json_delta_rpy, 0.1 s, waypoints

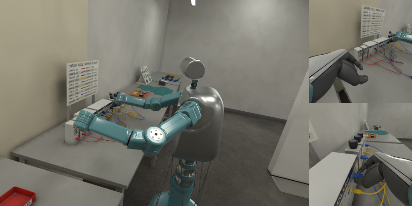R 722 -259 100, 64 -7 -76, -13 -99 -1, 5, tips 13 33 124, 16 60 125, 7 45 63. L 516 403 232, -23 -63 -74, -94 34 0, 12, tips 15 -28 125, 15 -66 125, 6 -43 74. Base. Camera 102 1162 694, 16 -94 -31, -97 -22 14

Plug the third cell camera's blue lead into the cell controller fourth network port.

{"right": {"position": {"x": 1.1, "y": 0.7, "z": -0.2}, "rotation": {"roll": -0.3, "pitch": 0.0, "yaw": 0.2}, "grip": 0.07, "thumb": {"thumb_x": -0.7, "thumb_y": -1.8, "thumb_z": 0.0}, "index": {"index_x": 0.0, "index_y": 1.5, "index_z": 0.1}, "middle": {"middle_x": -0.1, "middle_y": -0.9, "middle_z": -0.1}}, "left": {"position": {"x": 0.3, "y": -0.8, "z": -0.6}, "rotation": {"roll": 0.0, "pitch": 0.0, "yaw": 0.5}, "grip": 0.13, "thumb": {"thumb_x": 0.2, "thumb_y": 0.0, "thumb_z": 0.0}, "index": {"index_x": 0.3, "index_y": -0.1, "index_z": 0.0}, "middle": {"middle_x": -0.1, "middle_y": -0.1, "middle_z": 0.2}}, "base": {"forward": -0.1, "left": 0.7, "turn_left": 0.0}}
